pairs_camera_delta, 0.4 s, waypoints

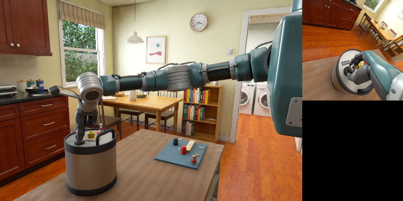R -264 129 715, -16 98 14, -28 -18 94, 24, tips 15 28 125, 24 66 125, 6 66 125, -10 42 56, -22 42 51. Base. Camera 1310, 2 -98 -19

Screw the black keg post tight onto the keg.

position x=+0 y=-1 z=+2 rotation rx=+0.6 ry=-42.9 rz=-7.8 grip=+5 thumb thumb_x=-1 thumb_y=-3 thumb_z=+0 index index_x=+0 index_y=+2 index_z=+0 middle middle_x=+0 middle_y=+3 middle_z=+0 ring ring_x=+0 ring_y=-1 ring_z=+6 little little_x=+1 little_y=-2 little_z=+5 | base forward=+0 left=+0 turn_left=+0.0
